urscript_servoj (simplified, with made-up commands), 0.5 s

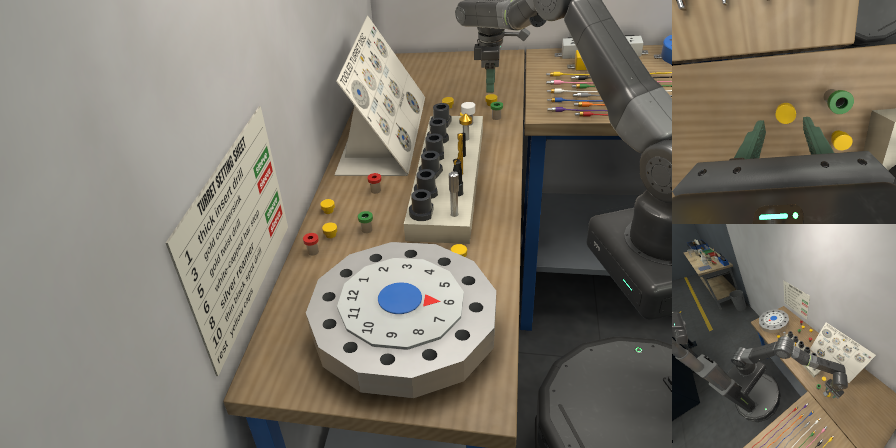R joints 74 62 40 0 77 -51, 189 -692 65, 0 0 -100, 38 92 0, 52. Torso joints 454. Base. Camera 781 919 895, -5 -80 -60, -98 16 -13
servoj([1.2927, 1.0873, 0.7062, -0.0026, 1.3459, -0.8987])
rq_move(135)
set_torso([0.454])
set_base([0.000, 0.000, 0.0000])

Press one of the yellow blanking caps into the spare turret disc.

servoj([1.2943, 1.1086, 0.7540, 0.0012, 1.2750, -0.9012])
